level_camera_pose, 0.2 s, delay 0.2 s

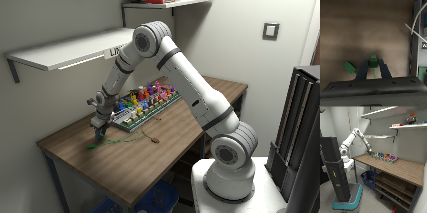R -307 625 913, -29 94 16, 47 0 88, 31. Base. Camera 651, -2 47 88, 100 4 0
R423656478471594516547500588031 B500500500

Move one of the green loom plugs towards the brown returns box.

R423658478470594516547500588031
